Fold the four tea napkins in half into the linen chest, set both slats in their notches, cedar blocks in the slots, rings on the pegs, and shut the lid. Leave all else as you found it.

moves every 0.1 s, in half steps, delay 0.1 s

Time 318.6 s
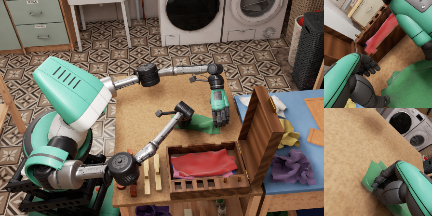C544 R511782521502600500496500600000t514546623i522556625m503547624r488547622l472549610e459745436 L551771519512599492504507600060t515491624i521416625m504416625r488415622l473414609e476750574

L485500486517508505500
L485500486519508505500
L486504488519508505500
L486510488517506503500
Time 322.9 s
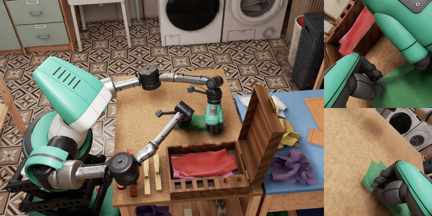C544 R511782521502600500496500600000t514546623i522556625m503547624r488547622l472549610e459745436 L545782515508598516514483597000t515464625i521448626m504450626r488451622l473444609e477750569

Lt500493499m500503499l500506500
Lt500493498i500504499m500504498
Lt501486495i499508497m501505497
Lt502480493i498511496m501507497
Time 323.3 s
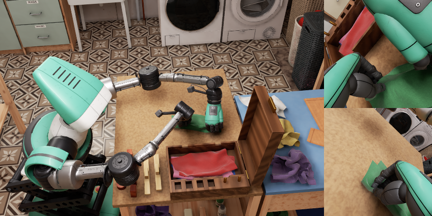C544 R511782521502600500496500600000t514546623i522556625m503547624r488547622l472549610e459745436 L545782515508598516514483597000t515464626i522450626m503451627r488453622l472450610e477750569

Lt502478492i498511495m501507496
hold
hold
L500500502
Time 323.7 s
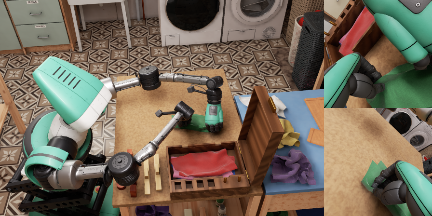C544 R511782521502600500496500600000t514546623i522556625m503547624r488547622l472549610e459745436 L544782515508598516514483597000t514463625i519450625m504451626r488453622l473451609e477750569

hold
L498502500
L498502500
hold
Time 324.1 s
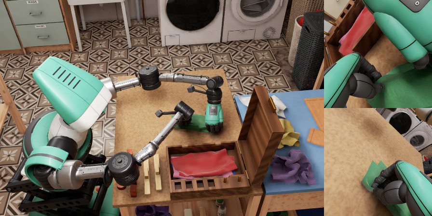C544 R511782521502600500496500600000t514546623i522556625m503547624r488547622l472549610e459745436 L544782516508598516514483597000t514463625i519450625m504451626r488453622l473451609e477751569

hold
L500502500
hold
L500502502
hold
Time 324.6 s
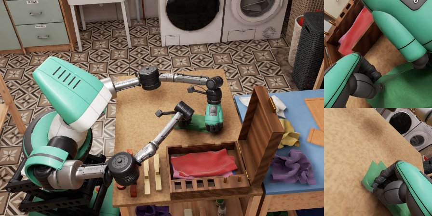C544 R511782521502600500496500600000t514546623i522556625m503547624r488547622l472549610e459745436 L545783516508598516514483598000t514463625i519450625m504451626r488453622l473451609e477751569

L498502500
hold
hold
hold
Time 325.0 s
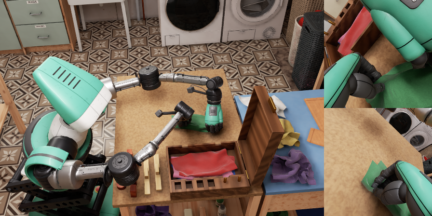C544 R511782521502600500496500600000t514546623i522556625m503547624r488547622l472549610e459745436 L544783516508598516514483597000t514463625i519450625m504451626r488453622l473451609e477751570

hold
L500500500
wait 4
R500492500 L500492502
R500484500 L498482502e500484498
R500478502502500500500 L499476504
R501476504504500499500 L501474506498498498500
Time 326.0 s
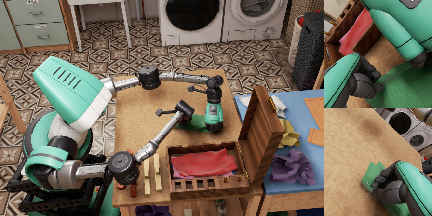C544 R511780521502600500496500600000t514546623i522556625m503547624r488547622l472549610e459744436 L545781516508598516514483597000t514463625i519450625m504451626r488453622l473451609e477750569

R501476506506500501500 L501474506495496497500
R503474506508500501500 L504470509493494497500
R503472506508500501500 L504468509491494497500
R503470508506500499500 L502466512491492497500
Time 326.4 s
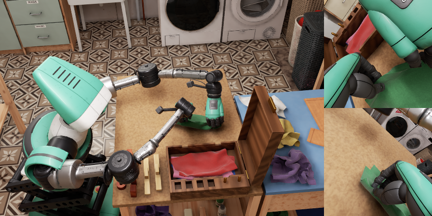C544 R512775522501600505496495600000t514546623i522556625m503547624r488547622l472549610e459743437 L545775518509599513511486598000t514463625i519450625m504451626r488453622l473451609e477748571

R504470509506500499500 L503466514493494497500
R504470511506502499500 L503466518495496495500
R504468511508502499500 L503468518495496495500
R503468514508502499500e495480507 L503466518495494495500
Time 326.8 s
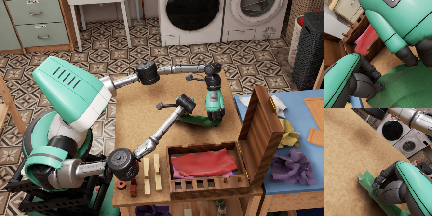C544 R513768525502600510497490599000t514546623i522556625m503547624r488547622l472549610e459742438 L546768521511599509506491599000t514463625i519450625m504451626r488453622l473451609e476746573

R503468514508502499500e493476505 L504464520495496493500
R504468513508502499500e493480507 L504464520495496493500
R503468514508502499500 L504466520495496495500
R504470513506504499500 L504466520495496495500
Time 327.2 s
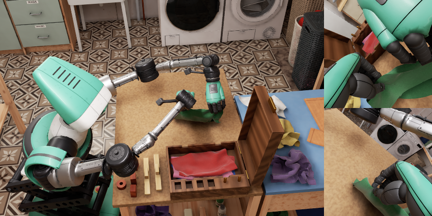C544 R514762528503599515498485599000t514546623i522556625m503547624r488547622l472549610e458738440 L547761525515599505503495600000t514463625i519450625m504451626r488453622l473451609e474744576

R505470515508504499500 L504466520497496494500
R503472518508502499500 L504468520497496494500
R503472518508502499500 L504470522497496494500e492482510
R503474518506502499500 L504470522
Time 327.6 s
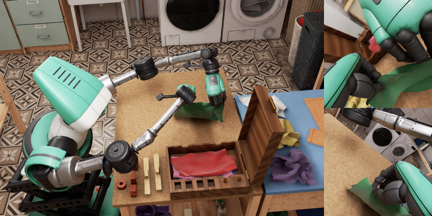C544 R515755531504598521500479598000t514546623i522556625m503547624r488547622l472549610e457737443 L548755529519598503500497600000t514463625i519450625m504451626r488453622l473451609e473742578

R503476516506502499500 L502472520499498496500
R503478514506502499500 L501476516499498494500
R503478514506500499500 L503478516
R503480514504500499500 L503478514497498496500
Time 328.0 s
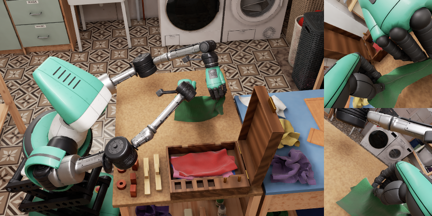C544 R516751535505597525501475597000t514546623i522556625m503547624r488547622l472549610e457735446 L549749533522597502498499600000t514463625i519450625m504451626r488453622l473451609e472739579

R502484512504502499500 L502478512
R502486510504502499500 L502482512500498498500
R501490504 L501490506500498498500
hold
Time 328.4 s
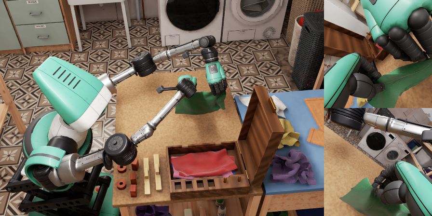C544 R516747537506596527502473596000t514546623i522556625m503547624r488547622l472549610e456734450 L550745535524597501496500600000t514463625i519450625m504451626r488453622l473451609e471737578

hold
hold
hold
hold
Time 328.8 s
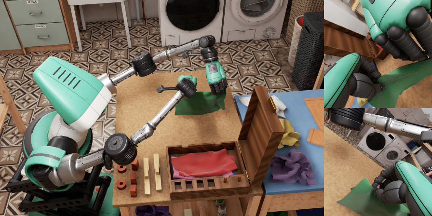C544 R516747537506596527502473596000t514546623i522556625m503547624r488547622l472549610e456734450 L550745535524597501496500600000t514463625i519450625m504451626r488453622l473451609e471737579

hold
hold
hold
hold
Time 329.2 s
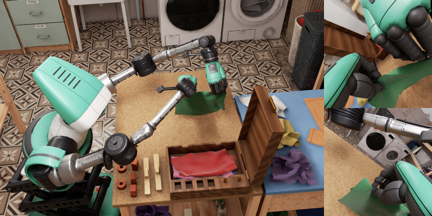C544 R516747537506596527502473596000t514546623i522556625m503547624r488547622l472549610e456734450 L550745535524597501496500600000t514463625i519450625m504451626r488453622l473451609e471737579

hold
hold
hold
hold
hold
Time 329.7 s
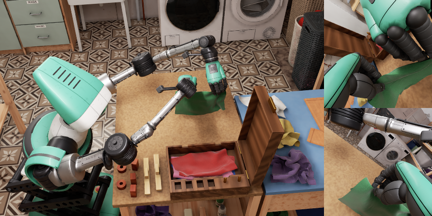C544 R516747537506596527502473596000t514546623i522556625m503547624r488547622l472549610e456734450 L550745535524597501496500600000t514463625i519450625m504451626r488453622l473451609e471737579

hold
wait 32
R498498488498500500500 L498498488
R498498476496498501500 L496500478500500498500
R498496466494498501500 L496500468
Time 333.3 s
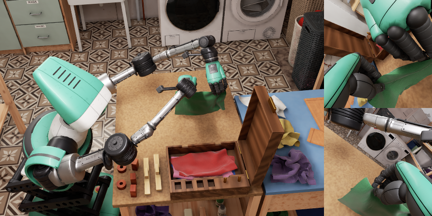C544 R516747536506596526502474596000t514546623i522556625m503547624r488547622l472549610e456734448 L550745534524597501496500600000t514463625i519450625m504451626r488453622l473451609e471738579

R497498462492498503500 L496500466502498498500
R496496458491498504500 L495500462501498496500
R496498456491496504500e497488482 L494500458
R496496454491496504500 L494500456499500496500
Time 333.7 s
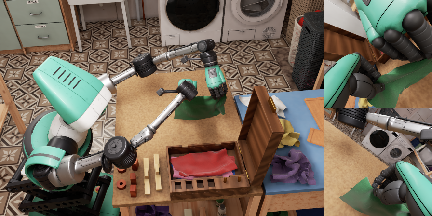C544 R516747527503598521501479598000t514546623i522556625m503547624r488547622l472549610e456733444 L549746526526596502495499600000t514463625i519450625m504451626r488453622l473451609e472738578

R495496450491496504500 L495500452499500496500
R495498448489496504500 L495502450499500496500
R497498448489498504500 L497502450499498496500
R499500447491498504500 L495504452
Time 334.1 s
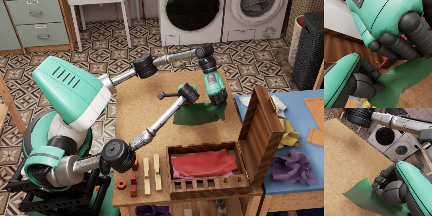C544 R515747516500599514498486599000t514546623i522556625m503547624r488547622l472549610e456732440 L548746516529596502495500600000t514463625i519450625m504451626r488453622l473451609e473738575

R496502446491496504500 L495506450e505496483
R496504446491496504500e497494474 L497506450500500498500e507494480
R497504450492498503500 L497504452e506496479
R497502452492498503500 L496502454
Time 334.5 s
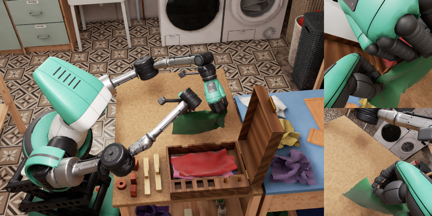C544 R514747505498600508497492600000t514546623i522556625m503547624r488547622l472549610e455731434 L548748506530595502494500600000t514463625i519450625m504451626r488453622l473451609e474738571

R496506454492496503500 L496504458
R498506458492496501500 L499504462500500498500
R499504462492498501500 L497504464
R498502466494498503500 L496504468
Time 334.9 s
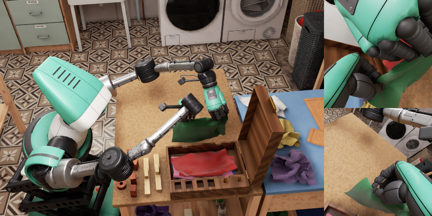C544 R514748496496600503495497600000t514546623i522556625m503547624r488547622l472549610e455731431 L547748498530595502494500600000t514463625i519450625m504451626r488453622l473451609e475738567

R497500474496498503500 L497502474
R499500484 L499500486
R499500494498500500500 L499500496
hold
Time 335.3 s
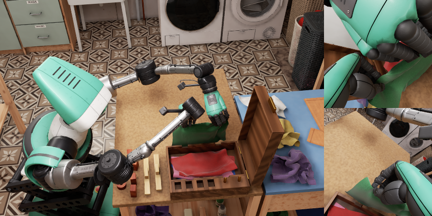C544 R514749490495600500494499600000t514546623i522556625m503547624r488547622l472549610e454732429 L547749493531595502494500600000t514463625i519450625m504451626r488453622l473451609e476738564

hold
hold
hold
hold
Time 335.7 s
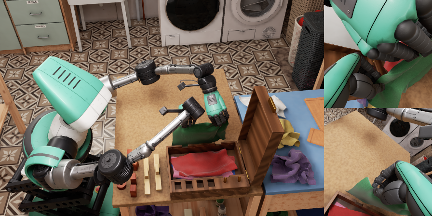C544 R514749490494600500494500600000t514546623i522556625m503547624r488547622l472549610e454731429 L547749493531595502494500600000t514463625i519450625m504451626r488453622l473451609e476738564

hold
hold
hold
hold
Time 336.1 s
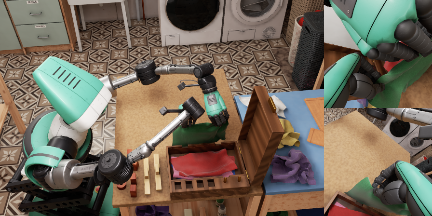C544 R514749490494600500494500600000t514546623i522556625m503547624r488547622l472549610e454731429 L547749493531595502494500600000t514463625i519450625m504451626r488453622l473451609e476738564

hold
hold
R501502494 L499502494
R500506488 L500506490
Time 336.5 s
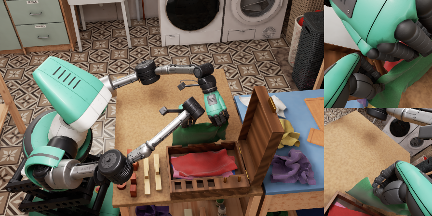C544 R514749490494600500494500600000t514546623i522556625m503547624r488547622l472549610e454731429 L547749493531595502494500600000t514463625i519450625m504451626r488453622l473451609e476738564

R501508484498500498500 L501510484498500500500
R501508484 L501510482
R501510482496500501500 L501510482498500498500
R500512480 L501510482498502498500
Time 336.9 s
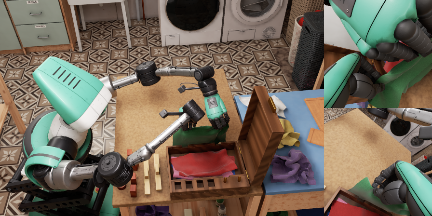C544 R514751487495600498494501600000t514546623i522556625m503547624r488547622l472549610e454732426 L547751490530595501494501600000t514463625i519450625m504451626r488453622l473451609e476739562

R500514478496500501500e495496483 L502512479496502499500
R502514477e493498483 L502514477
R502512475496500499500 L502516475496500501500e503504491
R502514475 L502514475496502499500
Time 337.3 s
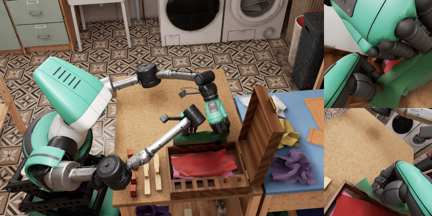C544 R514754483495600496494504600000t514546623i522556625m503547624r488547622l472549610e453732423 L548754485531595499495503600000t514463625i519450625m504451626r488453622l473451609e477741561

R501514473496500499500 L502514475496502499500
R501516473 L501516473
R501516471496500501500 L501518473496500501500
R501518471496500501500 L499520474496502499500
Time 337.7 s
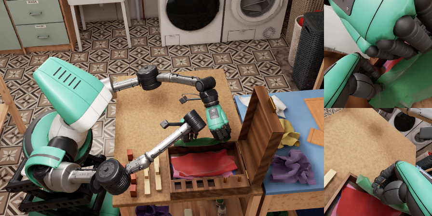C544 R515757476495600493494506600000t514546622i522556626m503547624r488547622l472549610e453734418 L548758479531595496496506600000t514463625i519450625m504451626r488453622l473451609e478742558

R501520473494500501500 L499520474494502499500
R501520473494500499500 L501518473
R499520474494498499500 L501520473496502499500
R499520474 L499522474496502499500
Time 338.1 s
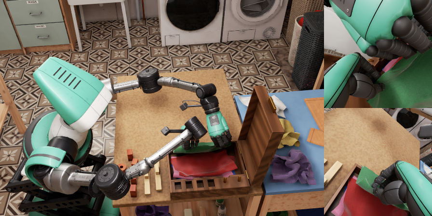C544 R515761471495599490494510599000t514546622i522556626m503547625r488547622l472549610e452736416 L548761474531595492497509600000t514463625i519450625m504451626r488453622l473451609e479744556

R501520473496500501500 L499520474494502499500
R502518475494500499500 L499518474
R501518473494500499500 L501518473496502499500
R499516474496500499500 L501516473496502499500
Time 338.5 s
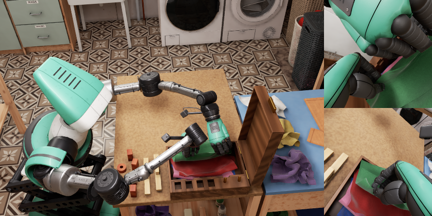C544 R515766465496599486493514599000t514546622i522556626m503547625r488547622l472549610e451738412 L549767467531594489498513599000t514463625i519450625m504451626r488453622l473451609e479748553

R499516474496500501500 L502514475494500499500
R501514473496500501500e492496489 L499514474
R502514475496500499500e494498489 L500514476496502501500
R500510476496500499500e494500489 L500512476496502499500
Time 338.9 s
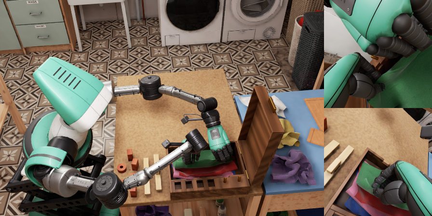C544 R516770459495598483493516598000t514546622i522556626m503548625r488547622l472549610e450738410 L549770462531594486499516599000t514463625i519450625m504451626r488453622l473451609e480750550

R500514476496500501500 L500514478
R500512478496500501500 L500512480498500498500
R501510482 L501510482496502501500
R499510484498500498500 L499510482
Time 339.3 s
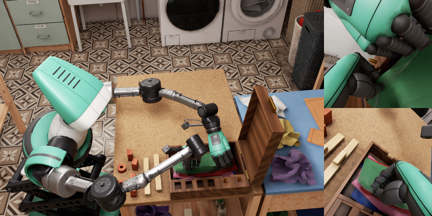C544 R516772454496598480493519598000t514546622i522556626m503548625r488547622l472549610e449739408 L549772457532593483500518598000t514463625i519450625m504451626r488453622l473451609e480751547

R499508484 L499508484
R499508486498500500500 L500508488
L501504492
R500500498
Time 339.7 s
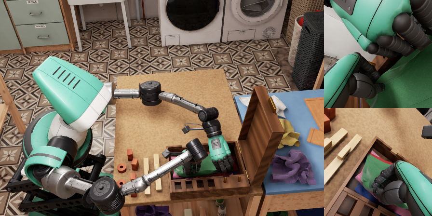C544 R516774450496598479493521598000t514546622i522556626m503548625r488547622l472549610e449740406 L549775454531593482500519598000t514463625i519450625m504451626r488453622l473451609e479752543

hold
hold
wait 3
R499500504 L499500504
R499500506 L497500509
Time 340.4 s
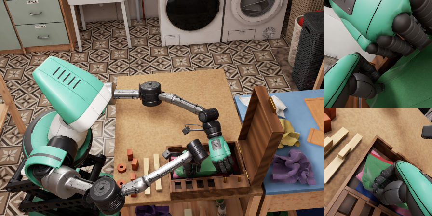C544 R516774450496598479493521598000t514546622i522556626m503548625r488547622l472549610e449740406 L549775454531593482500519598000t514463625i519450625m504451626r488453622l473451609e479752543

R499500508 L498500511
R499500508 L498498513
R498500511 L498498513
R498500511 L499500514
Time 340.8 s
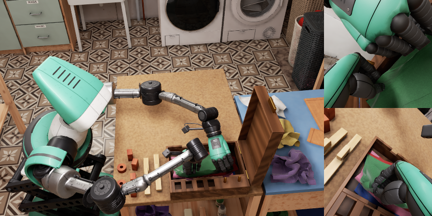C544 R516775452496598479493521598000t514546622i522556626m503548625r488547622l472549610e449740407 L549775456531593482501519598000t514463625i519450625m504451626r488453622l473451609e480753547

R498500511502500500500 L499502514e500496520
R498502511 L496502513
R498502511502500500500 L499500514502498500500
R500502510502500500500 L498502513
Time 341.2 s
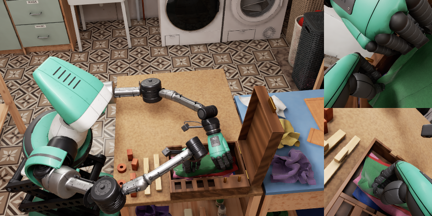C544 R516775454496598480493520598000t514546622i522556626m503548625r488547622l472549610e449741407 L549775459531593482500519598000t514463625i519450625m504451626r488453622l473451609e480753550

R497504509504500499500 L498502513504500499500
R497504507 L498504511
R499502506502500500500 L497502509502500502500
R499500506 L497502509
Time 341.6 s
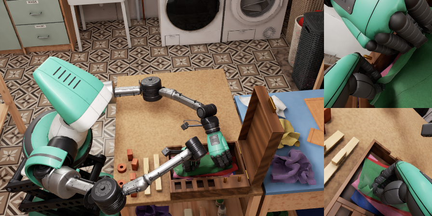C544 R515776456496598482493518598000t514546622i522556626m503548625r488547622l472549610e449741407 L548776461532593484500517599000t514463625i519450625m504451626r488453622l473451609e480753552

R499500504
hold
hold
R500496500502500502500 L500494500502498500500
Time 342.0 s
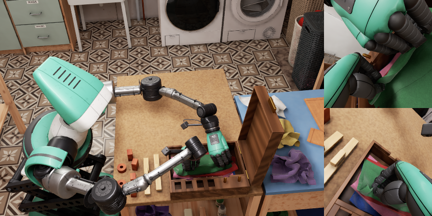C544 R515776457496598482493518598000t514546622i522556626m503548625r488547622l472549610e450742407 L548776462531594484500517599000t514463625i519450625m504451626r488453622l473451609e480753553

R498490502 L500490502504498499500
R499486504502500500500 L498488502
R499484504504500499500 L498486502504500499500
R499482504 L498484502504498499500
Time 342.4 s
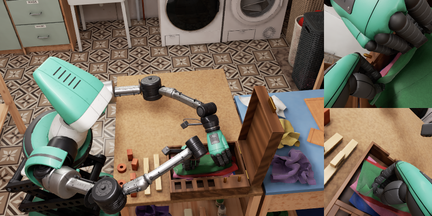C544 R515775457496598483493516598000t514546622i522556626m503548625r488547622l472549610e450741407 L548775463531594486499515599000t514463625i519450625m504451626r488453622l473451609e480752552

R499480504504500499500e498490502 L498484500506498501500
R497480507504500501500e499490504 L498484500506498501500
R497480507504500501500e499490504 L498480502506498499500
R497480509504500499500 L497482507506498499500
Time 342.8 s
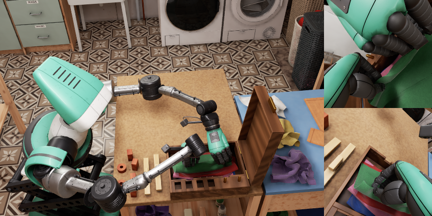C544 R515770459495599487493513599000t514546622i522556626m503548625r488547622l472549610e450739408 L548771463531595491497511599000t514463625i519450625m504451626r488453622l473451609e479748550

R498480511504500499500 L497484507506498501500
R498478511504500501500 L497482509506498501500
R498480511504502501500 L496484509506498501500
R498482511506502501500 L496486509506498501500
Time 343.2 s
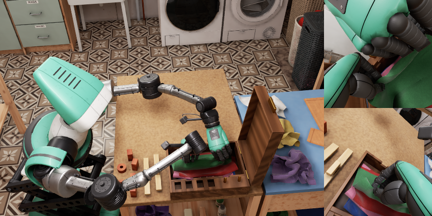C544 R515766461495599490493510599000t514546622i522556626m503548625r488547622l472549610e450738409 L548768465531595495496506600000t514463625i519450625m504451626r488453622l473451609e479745549

R498482513506500499500 L497486509506498501500
R498484513504500499500 L498488511
R497488515504500499500 L496492513504498499500
R497492515504500501500 L497494515504498499500
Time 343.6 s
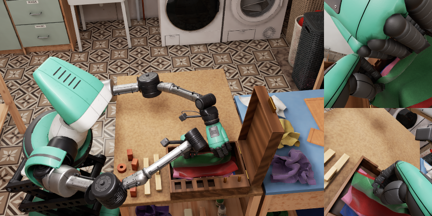C544 R515763463495600493494507600000t514546622i522556626m503547625r488547622l472549610e450738410 L547766467531595499495503600000t514463625i519450625m504451626r488453622l473451609e479744549

R497494515 L496494513
R498494513502500500500 L496496511502500502500
R498494511504500499500 L497496509
L499496504502500500500
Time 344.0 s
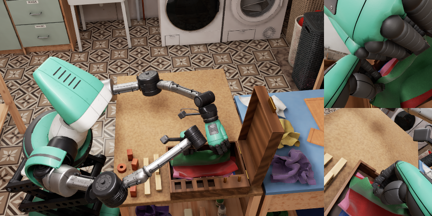C544 R514762467495600496494504600000t514546622i522556626m503547625r488547622l472549610e450738411 L546765470530595502494500600000t514463625i519450625m504451626r488453622l473451609e479743551

hold
R498498500
hold
hold
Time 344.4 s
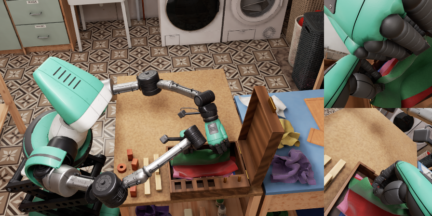C544 R514761467495600497494503600000t514546622i522556626m503547625r488547622l472549610e450738411 L547765470531595502494500600000t514463625i519450625m504451626r488453622l473451609e479743551

hold
R500496502 L500496502
R500494502 L501492504
R499492504502500500500 L501490504
R499490504 L501490504
R499490504504500501500 L501488504
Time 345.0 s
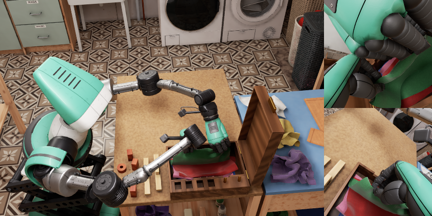C544 R514761468495600497494503600000t514546622i522556626m503547625r488547622l472549610e451738411 L547764471531595502494500600000t514463625i519450625m504451626r488453622l473451609e478742551

R501490506 L501486506
R499492508504500499500 L501488508
R500492510504500499500 L502490510
R498494511 L502490510502498500500
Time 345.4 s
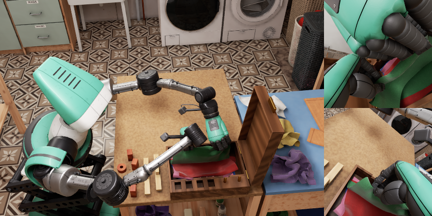C544 R514759469495600500494500600000t514546622i522556626m503547625r488547622l472549610e451737412 L547761472531595502494500600000t514463625i519450625m504451626r488453622l473451609e478741551

R498496513502500502500 L500492510504498499500
R498496511 L498494513
R500496510502500500500 L500494512502500502500
R499496508504500499500 L500496510502500502500
